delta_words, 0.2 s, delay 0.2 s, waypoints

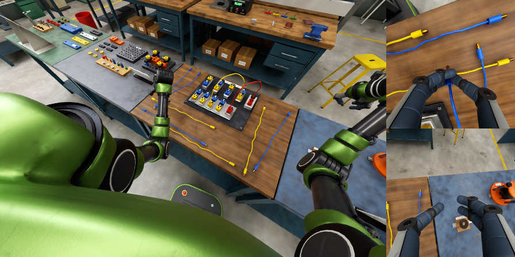R 690 440 390, 49 83 28, 76 -24 -61, 24, tips 0 -21 145, 12 20 146, -12 20 147. L -188 636 575, -3 100 -6, -59 3 81, 0, tips 0 8 143, 12 1 143, -12 -14 147. Base. Head 22 59. Camera 718, 0 86 51, 100 0 0

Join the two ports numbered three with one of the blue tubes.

R left 1 up 1 tipaway 0 open 1t500500500i500500500m500500500 L right 38 near 7 tipaway 0t500492496i500502499m500516493 B505515518
